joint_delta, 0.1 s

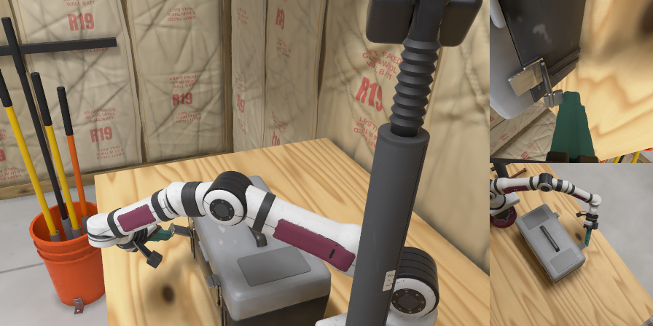R joints -53 66 56 -79 88 37, 465 302 963, 57 -53 -63, -1 77 -64, 0. Camera -376 397 1631, 82 -29 -49, -33 -94 0

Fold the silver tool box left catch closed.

R505453539497502491500
